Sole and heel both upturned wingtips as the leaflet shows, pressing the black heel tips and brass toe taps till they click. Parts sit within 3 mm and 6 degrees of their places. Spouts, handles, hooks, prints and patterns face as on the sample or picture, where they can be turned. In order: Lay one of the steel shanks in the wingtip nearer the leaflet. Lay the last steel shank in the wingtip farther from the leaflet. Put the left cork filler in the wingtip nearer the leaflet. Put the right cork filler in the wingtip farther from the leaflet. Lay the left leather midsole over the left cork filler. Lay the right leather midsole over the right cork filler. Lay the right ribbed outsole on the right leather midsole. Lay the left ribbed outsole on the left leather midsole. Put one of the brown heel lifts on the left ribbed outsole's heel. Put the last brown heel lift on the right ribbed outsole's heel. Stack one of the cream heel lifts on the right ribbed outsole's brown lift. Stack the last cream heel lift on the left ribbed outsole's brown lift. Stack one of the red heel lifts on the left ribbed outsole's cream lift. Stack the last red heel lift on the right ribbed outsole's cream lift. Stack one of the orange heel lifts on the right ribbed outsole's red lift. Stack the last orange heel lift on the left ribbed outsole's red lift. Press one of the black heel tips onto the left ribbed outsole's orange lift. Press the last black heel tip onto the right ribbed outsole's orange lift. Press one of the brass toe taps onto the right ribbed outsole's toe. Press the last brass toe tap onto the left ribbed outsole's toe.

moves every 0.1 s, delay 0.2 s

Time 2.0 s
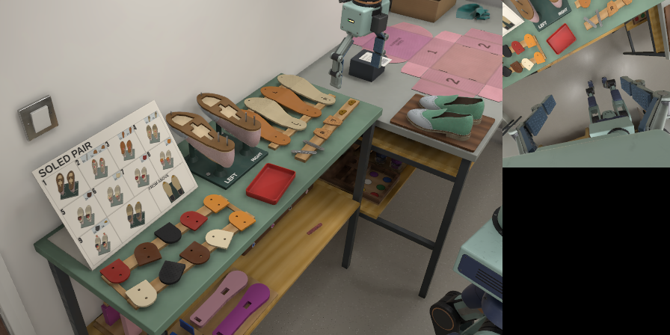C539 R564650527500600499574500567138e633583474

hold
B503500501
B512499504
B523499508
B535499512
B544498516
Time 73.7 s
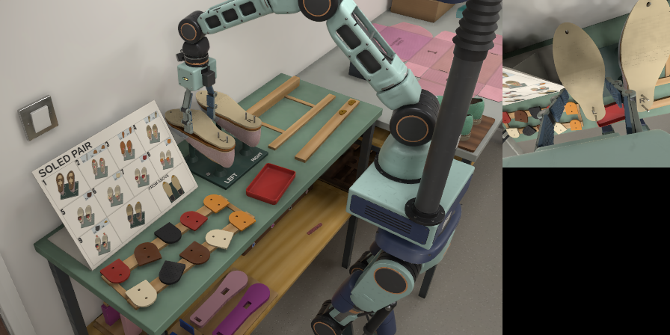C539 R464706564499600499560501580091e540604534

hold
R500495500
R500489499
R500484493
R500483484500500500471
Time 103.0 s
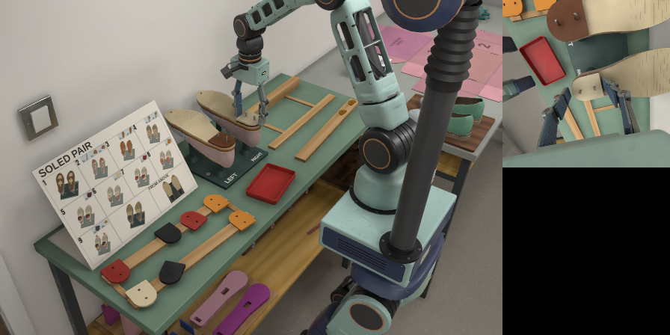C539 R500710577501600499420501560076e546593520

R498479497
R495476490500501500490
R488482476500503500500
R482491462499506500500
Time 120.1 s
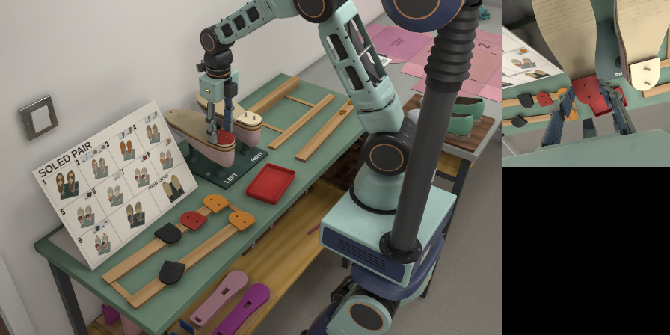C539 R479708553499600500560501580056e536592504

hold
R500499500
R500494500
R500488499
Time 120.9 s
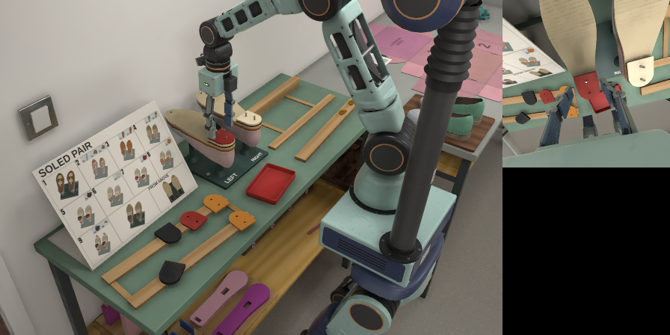C539 R479702552499600500560501580064e538590503

R485512459500499499500
R484524456
R484532455500499500500
R484536456500499500500
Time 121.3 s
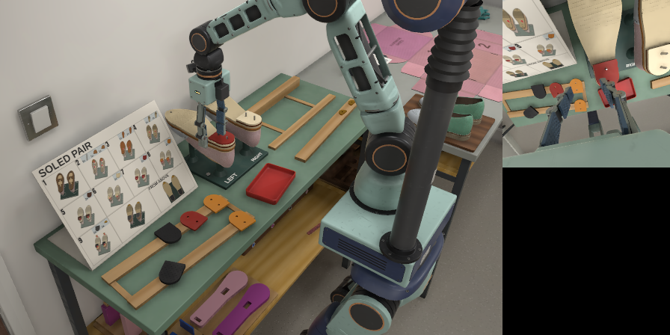C539 R474702537500600500559500581064e539589498

R484537457500499500500e478511486
R486538459499498500500e477513486
R486539460
R488538465
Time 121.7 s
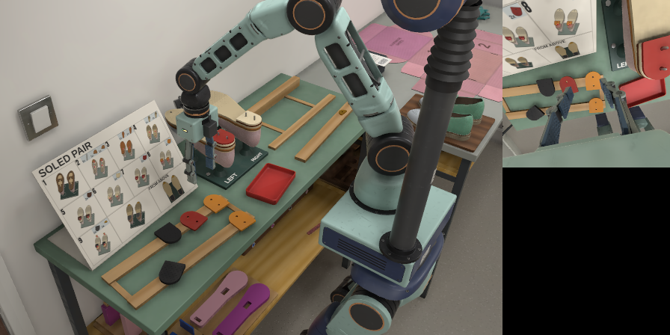C539 R467718518501600500558499582064e531592492

R491534475
R495529483
R497521492
R499513497
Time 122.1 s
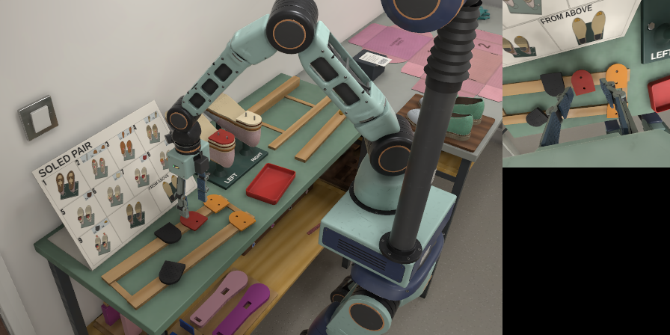C539 R462734505501600500557500582064e520600487

hold
hold
hold
hold
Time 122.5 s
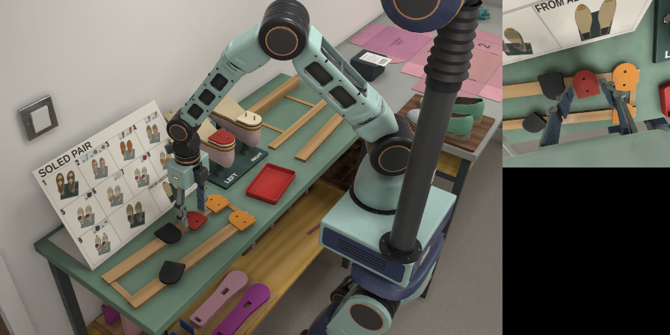C539 R462739503500600500557500582064e517603487

R500503500
R500506500
R500507500
R500507500500500500485
hold
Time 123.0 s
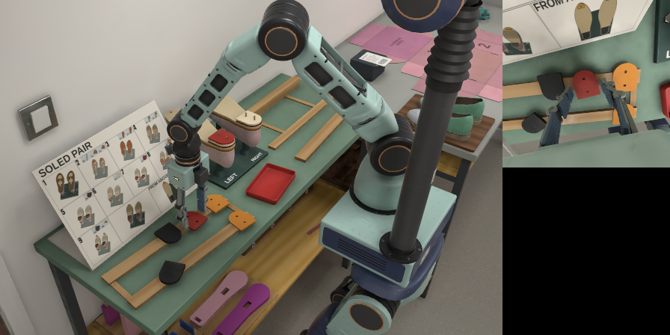C539 R462740503500600500557500582064e516603487

hold
hold
R500499500
R499496501
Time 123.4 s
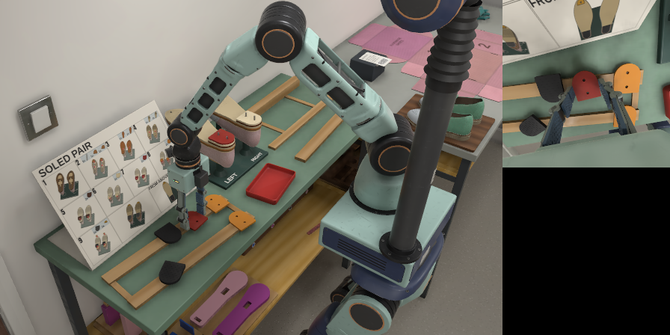C539 R462742503500600500557500582056e515604487

R499490502500500500492
R499481505500501500500
R500473510500504500500
R504467518500513500500
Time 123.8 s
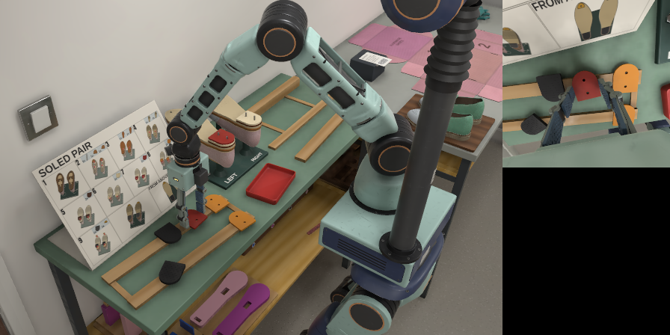C539 R462740504500600500557500582056e516603487

R508464525500524500500
R509466525500532500500
R508471522500535499500
R507475521500536499500
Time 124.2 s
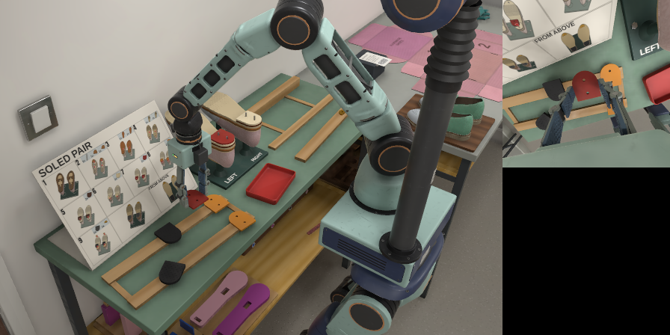C539 R463726511500600500572501569056e524597488

R507476521500537499500
R508476520500537500500
R509477521500537500500
R510478523500537499500
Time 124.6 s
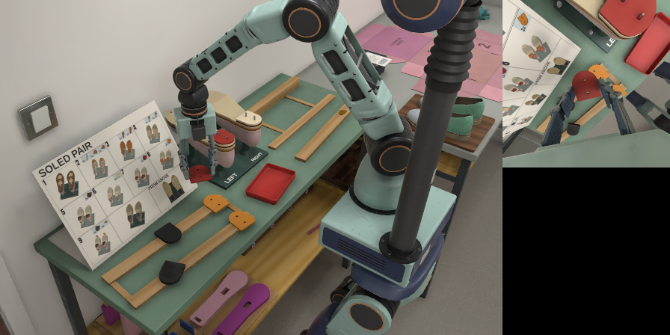C539 R467714521500600499598500521056e529593487

R510480524500537499500
R512484525501537500500
R514487526501537500500
R515490527500537500500
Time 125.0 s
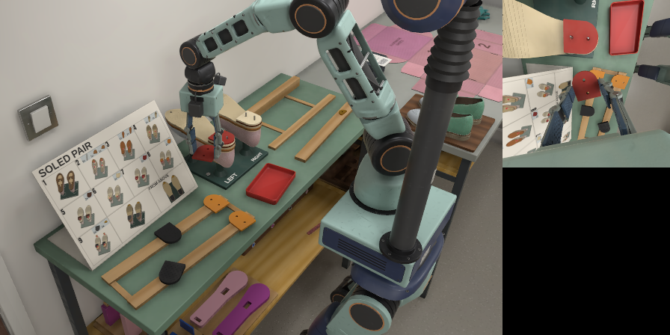C539 R471704530500600499593499464056e533591487

R515493529500538500500
R516497528500537499500e493504501
R518498528501537499500e491505501
R518500528501537499500
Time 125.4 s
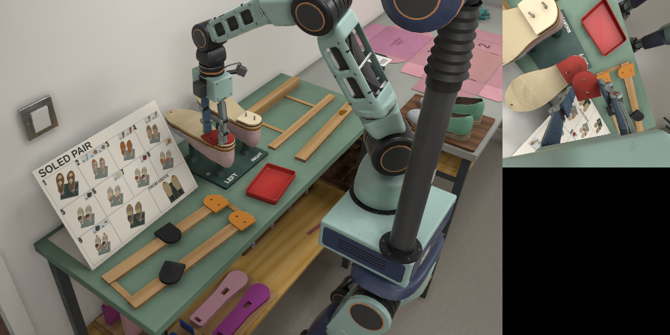C539 R476700541500600499565500424056e533591488

R518500528500537500500
R517500528500537500500
R518500528501537500500
R520501531501535500500
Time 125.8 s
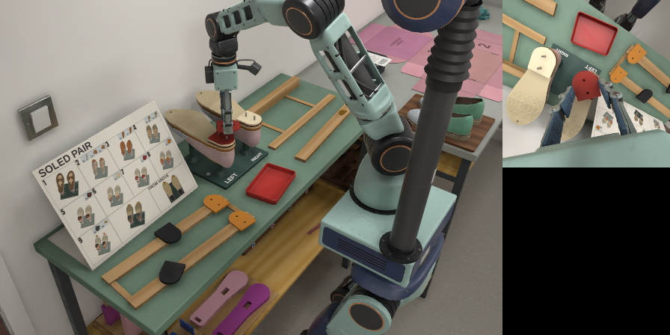C539 R485699555501600499506499400056e529593489

R522501535501533500500
R521503535500526500500
R519505530500516499500
R513507520501507499500
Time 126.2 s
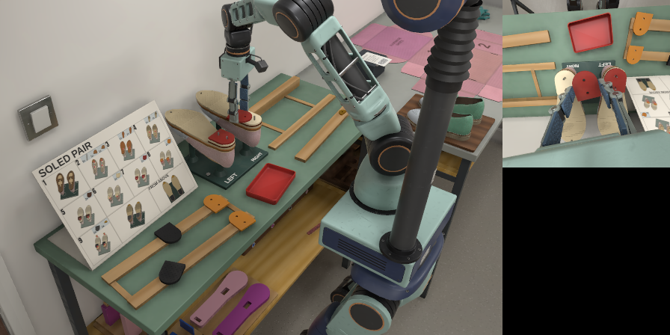C539 R493699569500600499454500411056e525597494

R507507510501502500500
R503504504
hold
hold
